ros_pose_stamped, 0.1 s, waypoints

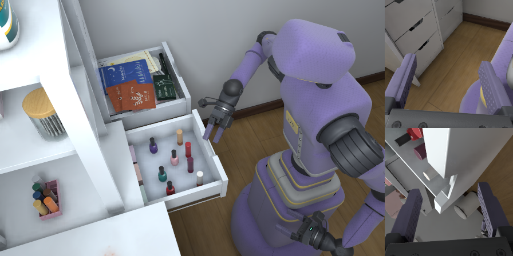R 297 -155 701, 60 53 -60, -61 -19 -77, 61. L 154 143 580, 54 -81 -22, -83 -50 -24, 68. Camera 556 444 1610, -19 -58 -80, -95 32 -1
right_pose: {position: {x: 0.2970, y: -0.1545, z: 0.7006}, orientation: {x: -0.761, y: 0.472, z: -0.129, w: 0.426}}
right_gripper: {position: 0.0610}
left_pose: {position: {x: 0.1538, y: 0.1431, z: 0.5796}, orientation: {x: 0.637, y: -0.449, z: 0.585, w: 0.224}}
left_gripper: {position: 0.0680}

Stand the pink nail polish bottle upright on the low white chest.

right_pose: {position: {x: 0.3178, y: -0.1559, z: 0.7356}, orientation: {x: -0.830, y: 0.382, z: -0.125, w: 0.387}}
right_gripper: {position: 0.0580}
left_pose: {position: {x: 0.1542, y: 0.1437, z: 0.5799}, orientation: {x: 0.637, y: -0.449, z: 0.585, w: 0.224}}
